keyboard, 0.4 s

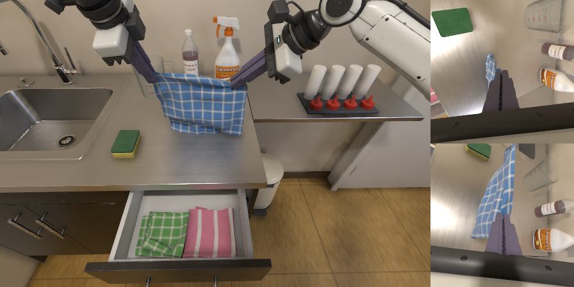R 55 257 474, -58 72 38, 0 -46 89, 2. L -162 243 473, 14 90 42, 0 -43 90, 2. Base. Head 0 46. Camera 1371, 0 72 70, 100 0 0

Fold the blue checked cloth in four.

R> a1 f16 s22 k2 L> f16 s23 k3 x2
